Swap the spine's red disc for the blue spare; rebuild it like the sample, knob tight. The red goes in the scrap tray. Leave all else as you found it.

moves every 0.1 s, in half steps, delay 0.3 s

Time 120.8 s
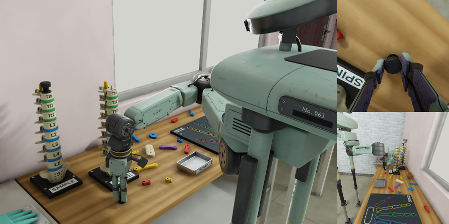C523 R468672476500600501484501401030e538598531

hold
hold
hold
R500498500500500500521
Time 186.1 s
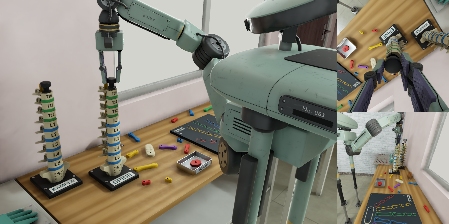C523 R457583510500600500400500501030e537562515

R502500501500616500500e502502501
R502500501500616500500e503500499
R502500501502616501500e504500500
R502500501502616501500e504500500
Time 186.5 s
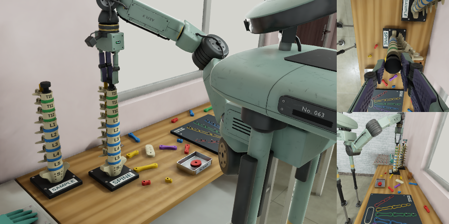C523 R457583510500600500433500574030e537562515

R503502499502616501500e502500501
R503500499500616500500e502500501
R503500499500616500500e502500501
R503500499501616498500e500500500
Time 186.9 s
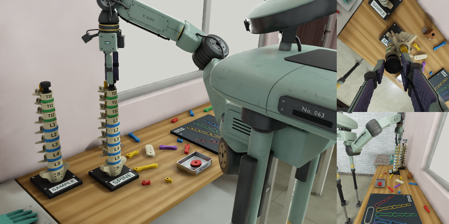C523 R456583510500600500510500599030e537562515

R503500499500614500500e500500500
R503500499500616500500e500500500
R503502499500616500500e500500500
R501500498500616500500e500500500
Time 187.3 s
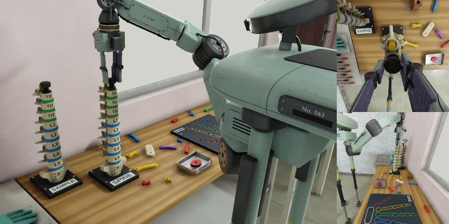C523 R457583510500600500574500567030e537562515

R501500498500618500500e500500500
R501500498500616500500e503500499
R501500498499616502500e502500501
R501500498499614502500e502502501
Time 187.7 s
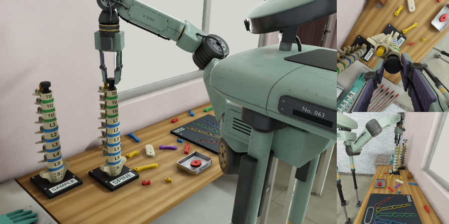C523 R457583510500600500598500479030e537562515

R501500498500608500500e502502501
R501500498500568500500
R499500497500526500500
hold
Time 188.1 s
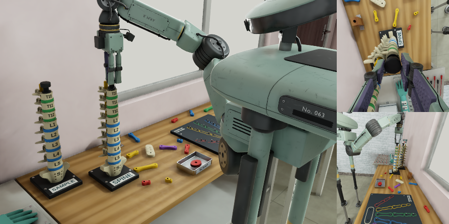C523 R457583510500600500550500413030e537562515

hold
R500500500500498500510
R500500500500498500509
hold
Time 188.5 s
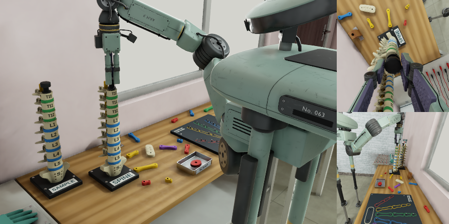C523 R457583510500600500531500405030e538561515

hold
R500500500500492500500
R500500500500454500500
R500500500500412500500
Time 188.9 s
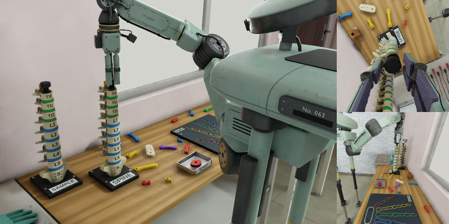C523 R457583510500600500531500405039e538561515

R500502500500390500500e494512506
R500502500500388500500e500500500
R500498500500386500500e501496498
R500498500500386500500e500498500
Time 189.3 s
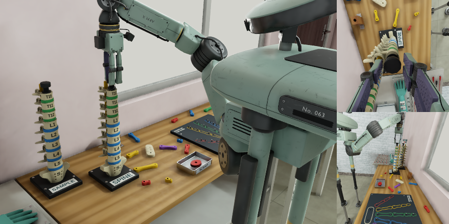C523 R457583510500600500568500427039e536564516

R500500500500384500500e500500500
R500500500500386500500e500500500
R500500500500386500500e500500500
R500500500500386500500e500500500
